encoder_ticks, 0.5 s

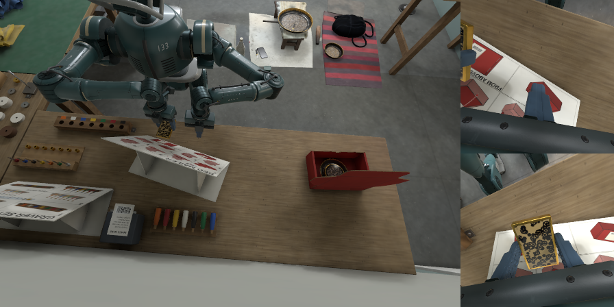R joints 106 6 -93 104 -80 86 -71, 353 53 131, 8 -2 -100, 21 98 0, 57. L joints 79 58 -66 126 89 -95 67, 387 195 127, 14 -14 -98, 0 99 -14, 0. Torso joints 302. Base. Camera 787 317 906, -38 1 -93, -2 100 2
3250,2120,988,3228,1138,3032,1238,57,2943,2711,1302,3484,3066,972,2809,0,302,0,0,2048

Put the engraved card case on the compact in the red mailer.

3250,2119,988,3227,1139,3033,1239,47,2942,2712,1302,3484,3066,972,2808,0,302,1,41,2048
